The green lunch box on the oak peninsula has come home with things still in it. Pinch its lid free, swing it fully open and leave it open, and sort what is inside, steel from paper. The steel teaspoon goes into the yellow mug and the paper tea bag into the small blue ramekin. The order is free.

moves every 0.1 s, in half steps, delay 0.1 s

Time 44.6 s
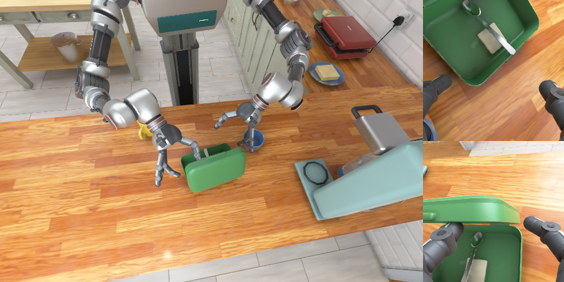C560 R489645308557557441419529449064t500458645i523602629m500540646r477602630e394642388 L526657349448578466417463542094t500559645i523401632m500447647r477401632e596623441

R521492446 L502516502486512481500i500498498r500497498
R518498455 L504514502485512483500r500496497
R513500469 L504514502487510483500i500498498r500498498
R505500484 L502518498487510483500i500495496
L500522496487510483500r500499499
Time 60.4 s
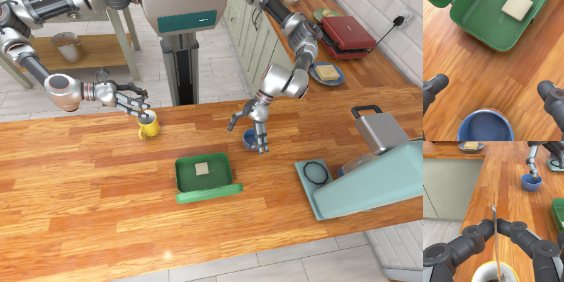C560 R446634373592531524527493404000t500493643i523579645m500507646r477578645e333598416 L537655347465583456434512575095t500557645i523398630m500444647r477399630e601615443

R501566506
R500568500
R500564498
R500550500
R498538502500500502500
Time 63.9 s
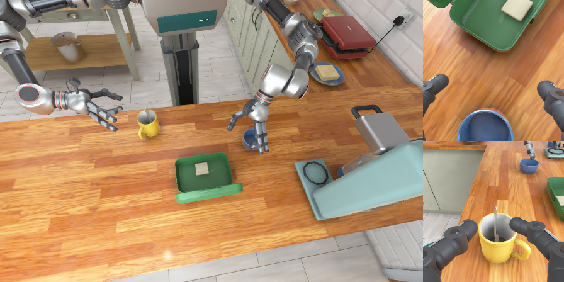C560 R421637368592531523527493404034t500474645i523603629m500525647r477603629e329594424 L537655347465583456434512575095t500557645i523398630m500444647r477399630e601615443

R484484495
R496494498
hold
hold
B500500499
B500500490
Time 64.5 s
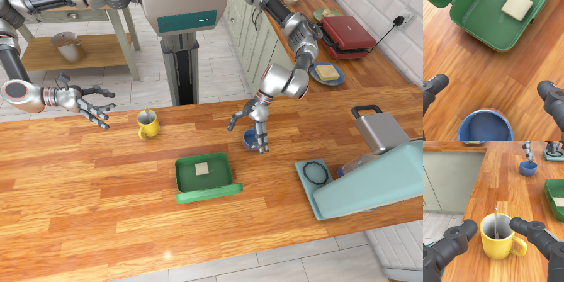C560 R417634367592531524527494404034t500474645i523603629m500525647r477603629e328593426 L536655347465583456435512575095t500557645i523398630m500444647r477399630e601615442

B500500474
B500500458
B500500445
B500500439
B500500439
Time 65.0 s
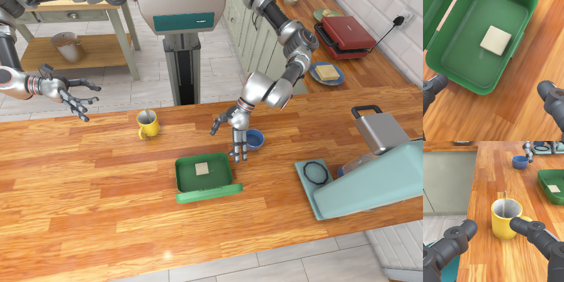C560 R396634378595531508510494401034t500474645i523603629m500525647r477603629e318593451 L510655338458583463448512585095t500557645i523398630m500444647r477399630e590615421

B500500445
B500500456
B500500472
hold
hold
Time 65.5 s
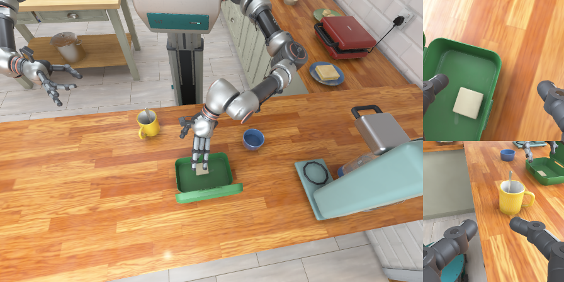C560 R379634390595531494496493400034t500474645i523603629m500525647r477603629e312593472 L486655334454583469460512591095t500557645i523398630m500444647r477399630e578615405

hold
hold
hold
hold
L502500498504494499500t500499500m500501500r500499499
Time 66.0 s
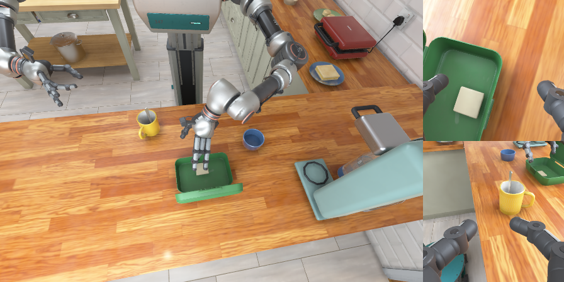C560 R380634389595531495497494400034t500474645i523603629m500525647r477603629e312593472 L487655334453583468460512591095t500557645i523398630m500444647r477399630e578615406

L505500495508486498500t500494501i500501500m500508501r500500499
L505502495509478496500t500498500i500499499m500502500r500499499
L505502493513472495500t500496500i500499499m500506500
L504500491515470495500t500491500i500500499m500514500r500500499
L504500491515470493500t500501500i500497497m500501500r500497497
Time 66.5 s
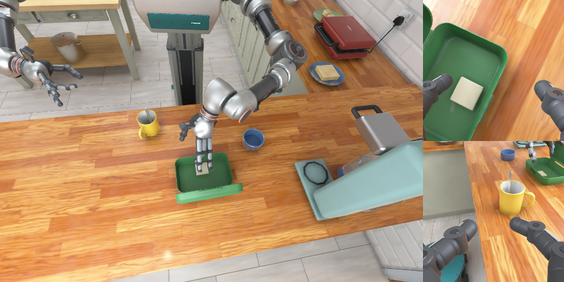C560 R380634389595531495497494400034t500474645i523603629m500525647r477603629e312593472 L489656332463588469441504581082t500552645i523401632m500452647r477401632e574612403

L506500490515470493500t500502500m500495500r500496496
L506502490513470495500i500496496r500496496
L506502492513470495500m500495499
L505500493515470495500i500496496r500496496
L506500490515470495500i500496496r500496496
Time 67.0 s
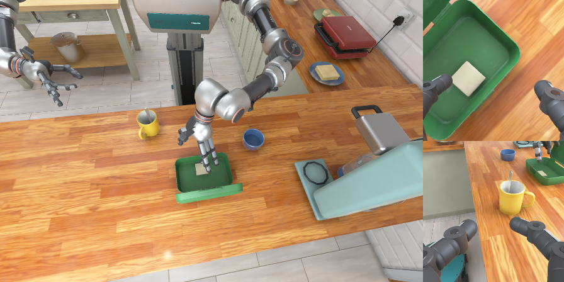C560 R380634389595531495497494400034t500474645i523603629m500525647r477603629e312593472 L491656330475593472422499563088t500554645i523402633m500448647r477402633e569609400

L506502490515470495500
L506502490515470495500
L506502490515470495500
L506502490515470493500i500496496r500496496
L506500490515470493500
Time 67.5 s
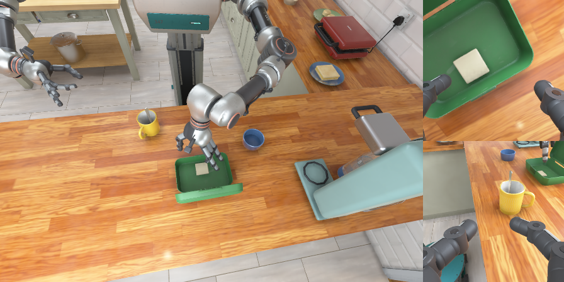C560 R380634389595531495497494400034t500474645i523603629m500525647r477603629e312593472 L493657328489598482406495534089t500554645i523402633m500447646r477403634e559605396

L504500491513470495500
L506502490513470495500
L508502490515468495500
L506502490515470495500i500496496r500496497
L506508490513472493500
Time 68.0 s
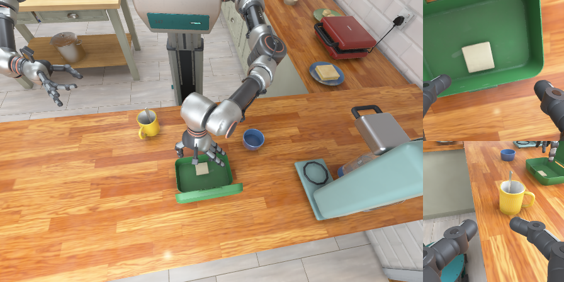C560 R380634389595531495497494400034t500474645i523603629m500525647r477603629e312593472 L495657325497600494400497505089t500554645i523403634m500447646r477403634e549602393

L506514490511474493500
L503526493507484496500r500496496
L502536498
L502526500i500496497r500496497
Lr500497498
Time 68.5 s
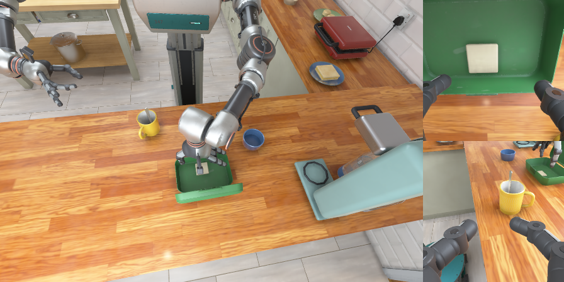C560 R380634389595531495497494400034t500474645i523603629m500525647r477603629e312593472 L496664324500600500400500492089t500554645i523403634m500447646r477401632e542603393

L498500500500500500500r500496497
Li500496496r500499499
hold
L502502500i500496497
L502518500i500497498
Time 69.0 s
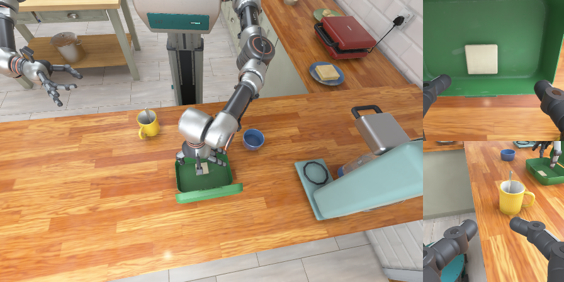C560 R380634389595531495497494400034t500474645i523603629m500525647r477603629e312593472 L495664324500600500400500492089t500554645i523401632m500447646r477398629e542603393

L500534502i500496497
L500546502i500499499
L500550500500502502500
L500544500
L500538502
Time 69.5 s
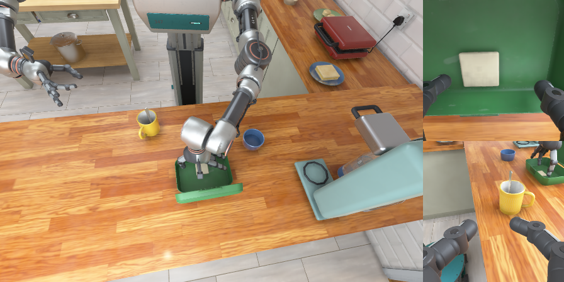C560 R380634389595531495497494400034t500474645i523603629m500525647r477603629e312593472 L496676324500600501400500493089t500554645i523398629m500447646r477398629e540609394

L500528502498500500500
L498520500t500498500m500502500
L498512500t500497500i500501501m500506500r500501501
L496504499t500498500i500500499m500503500r500500499
L496500499i500501500m500503500r500501500
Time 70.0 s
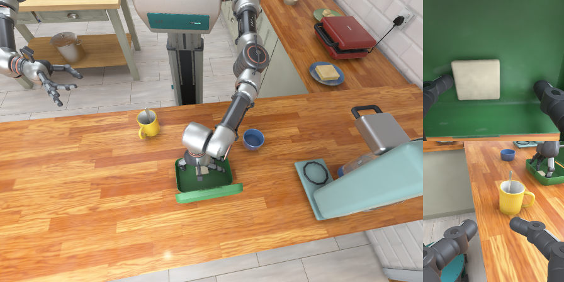C560 R380634389595531495497494400034t500474645i523603629m500525647r477603629e312593472 L495680324499600500400499493084t500552645i523398630m500450646r477398630e539611394

L496500499t500495500i500503502m500508500r500503502
L496500499t500491500i500505504m500514500r500505504
Lt500493500i500506505m500510500r500506505
L496500499t500491500i500506505m500511500r500506505
Lt500493499i500507505m500508499r500506505
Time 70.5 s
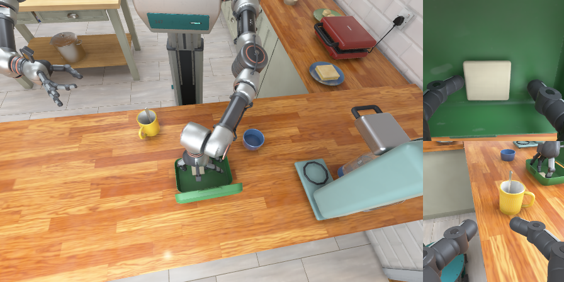C560 R380634389595531495497494400034t500474645i523603629m500525647r477603629e312593472 L494680324499600500400499493067t500545645i523404634m500461646r477403634e538611394

Lt500493499i500507504m500507499r500507504
L500498500t500497500i500507504m500501499r500507504
L502496502500500498500t500496500i500507504m500503499r500507504
L504496501t500501494i500486491m500494493r500486490
L504496499502500498500t500501493
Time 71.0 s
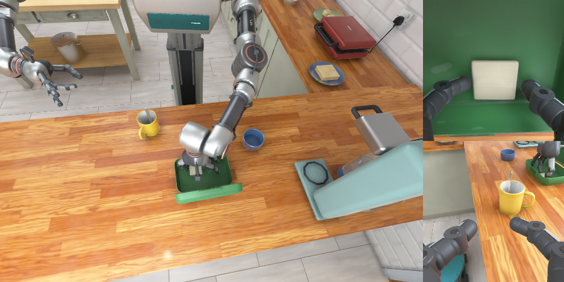C560 R380634389595531495497494400034t500474645i523603629m500525647r477603629e312593472 L494680324500600500400500493052t500538645i523413640m500469645r477413640e538611394

L502498500501500496500t500502493m500495493
Lt500500494m500498496
L500500500500500498500t500499500m500501500r500499499
Lt500497501i500501500m500506499r500503503
Lt500500498i500498498m500500499r500499500
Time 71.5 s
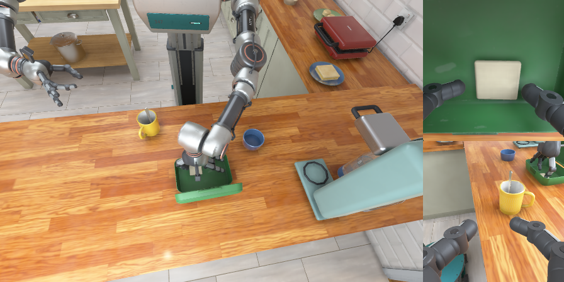C560 R380634389595531495497494400034t500474645i523603629m500525647r477603629e312593472 L495679324503600500400503493055t500537637i523400631m500465638r477398630e537610394

Lt500501501i500498498m500501499r500501500
Lt500498500i500499499m500504498r500502501
L498502500t500501498i500496496m500498499r500498498
L496506499i500496496m500497500r500496496
L493510497i500497498r500494494
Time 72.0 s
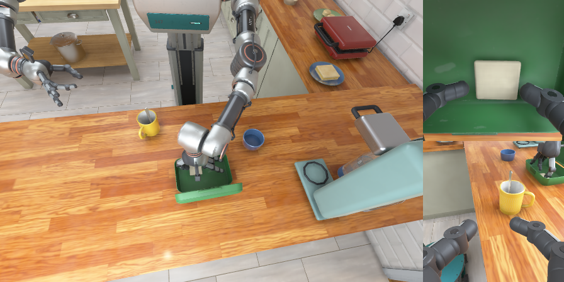C560 R380634389595531495497494400034t500474645i523603629m500525647r477603629e312593472 L494680324503600500400503493053t500537635i523401633m500466636r477401632e536610394

L494512499r500496496
L498514500i500496496
Li500497497
Li500498498
hold
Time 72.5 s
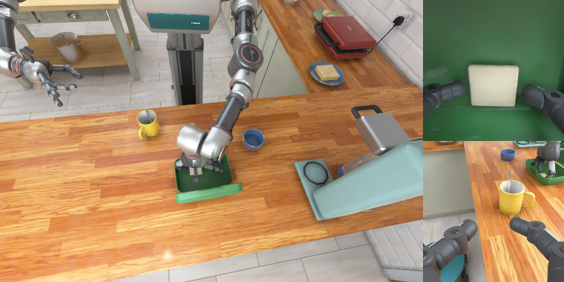C560 R380634389595531495497494400034t500474645i523603629m500525647r477603629e312593472 L494682324503600500400503493056t500538634i523397629m500464636r477401632e535611394

hold
L500502498t500498497m500503496r500497497
L500506500t500495495m500505495
L500506500
L500506500m500504498r500496496
Lm500504499
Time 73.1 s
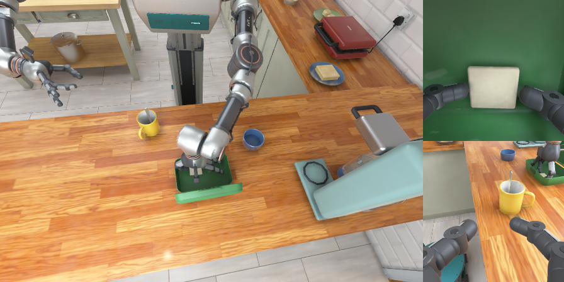C560 R380634389595531495497494400034t500474645i523603629m500525647r477603629e312593472 L494683324503600500400503493047t500533630i523397629m500469631r477402633e534612394

L500502500t500499500m500504500
L500502500t500502503m500501499
Lt500499502i500503503m500504498r500497498
L500504500i500506505r500501500
Lt500497499i500506505m500504499r500502502
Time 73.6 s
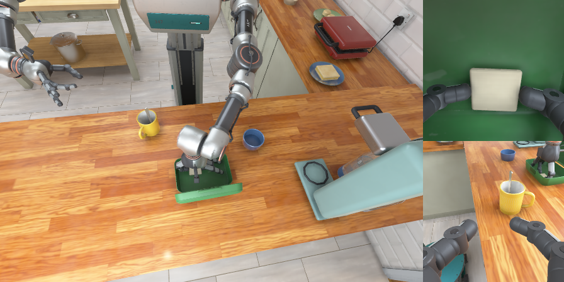C560 R380634389595531495497494400034t500474645i523603629m500525647r477603629e312593472 L494684324503600500400503493045t500534630i523398630m500472630r477401632e534612394

Li500506505r500505504
Li500506505m500503500r500506505
Li500506505r500505503
Li500503502r500502501
Li500501500
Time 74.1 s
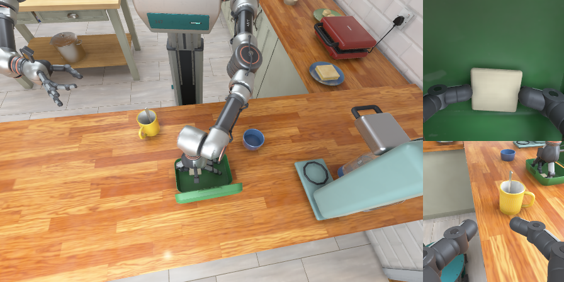C560 R380634389595531495497494400034t500474645i523603629m500525647r477603629e312593472 L494684324503600500400503493044t500533630i523406637m500472630r477407637e534612394

L498500500
L498496498
L500494498t500497498
L500490500
L500486500m500503500r500496497
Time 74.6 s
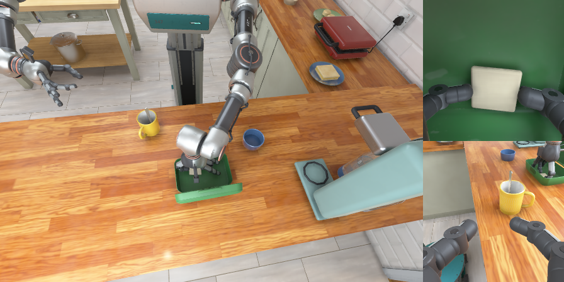C560 R380634389595531495497494400034t500474645i523603629m500525647r477603629e312593472 L494683324503600500400503493042t500532629i523411640m500473630r477411640e535611394

L500482500t500496499m500505500
L500472500t500497499
L500460500t500497499m500506499
L500448500t500497499
L502438502
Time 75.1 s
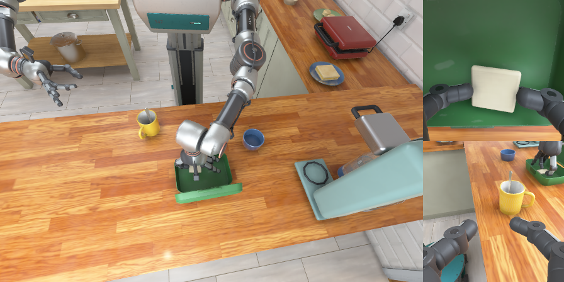C560 R380634389595531495497494400034t500474645i523603629m500525647r477603629e312593472 L494676324503600500400503493041t500531628i523411640m500473632r477411640e537608393

L516434509494502501500
L531438518486506501500
L552458529480510502500
L566474538475512506500e635512535
L571482541471512507500
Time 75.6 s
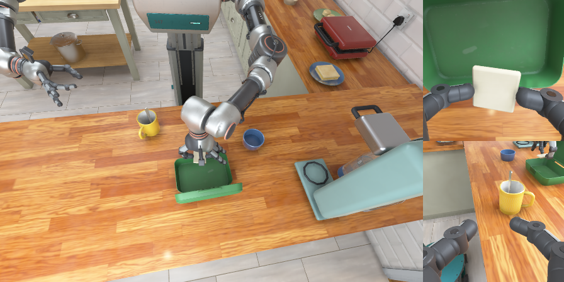C560 R380634389595531495497494400034t500474645i523603629m500525647r477603629e312593472 L502660328501599487400501498039t500531628i523411640m500474632r477411640e564604397

L571486541468512505500
L569490542470512505500
L569494544470512505500
L569502542470514505500
L571508541470514505500
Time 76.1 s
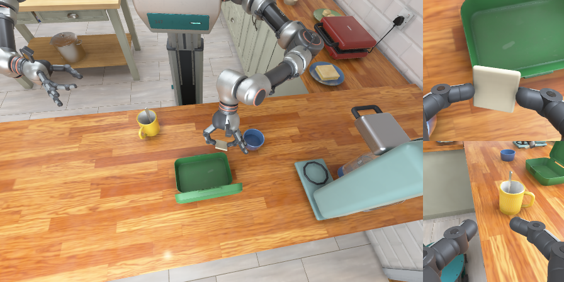C560 R380634389595531495497494400034t500474645i523603629m500525647r477603629e312593472 L521656339493590457401497510039t500531628i523411640m500474632r477411640e596606415

L571514541470512505500
L569518542470512505500
L569520542468512505500
L568520540468512505500
L568520538470512505500
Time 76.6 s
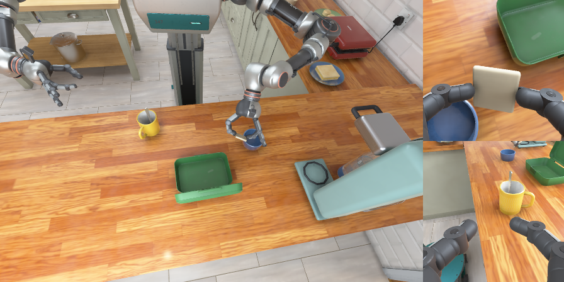C560 R380634389595531495497494400034t500474645i523603629m500525647r477603629e312593472 L539660349484575436402498522039t500531628i523411640m500474632r477411640e614607437

L563518535473512506500t500496500m500506498
L549514528479510505500
L532510522486506503500
L517506511494502501500
L504502501498502500500
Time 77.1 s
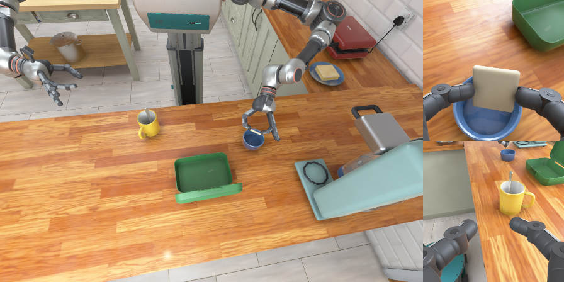C560 R380634389595531495497493400034t500474645i523603629m500525647r477603629e312593472 L554664358474558423405500532038t500530629i523411640m500474632r477411640e625604460

hold
hold
hold
hold
L502512500t500494498i500494496m500511495r500495496
L502526500t500489496i500495496m500519491r500496497
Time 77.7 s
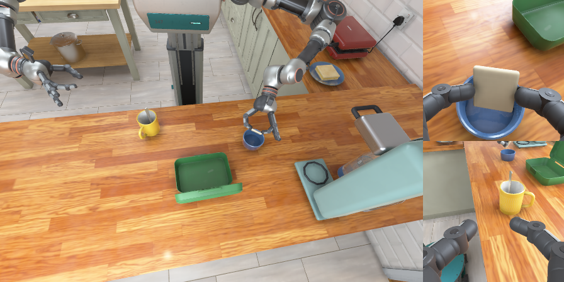C560 R380634389595531495497494400034t500474645i523603629m500525647r477603629e312593472 L554664358474557423405500532037t500530629i523411640m500475632r477411640e625604460

L502532502t500486494i500497498m500524487r500497498
L502530502i500501500r500499499
L500526502t500484493i500505503m500523487
L500522502t500488495i500503502m500517491r500499500
L500514500t500496498i500498499m500505498r500498499
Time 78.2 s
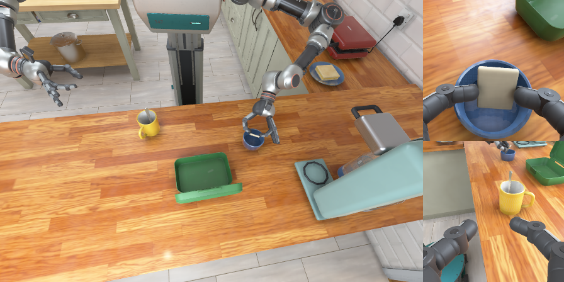C560 R380634389595531495497494400034t500474645i523603629m500525647r477603629e312593472 L555672358473557423405500532032t500528629i523411639m500479630r477413641e624607459

Lt500502500i500496498m500498501
Lt500503500m500497501
Lt500504501m500496501
Lt500506501i500496497m500490500r500495496
Lt500509506i500492494m500486505r500493495
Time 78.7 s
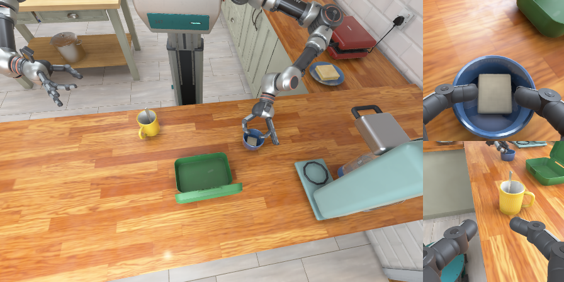C560 R380634389595531495497494400034t500474645i523603629m500525647r477603629e312593472 L555673358474558423405500532037t500531629i523408638m500476631r477410640e624608459

Lt500507506m500488506r500493494
Lt500504504i500493494r500492493
Li500496497r500496496
Li500496496r500496497
Li500497497
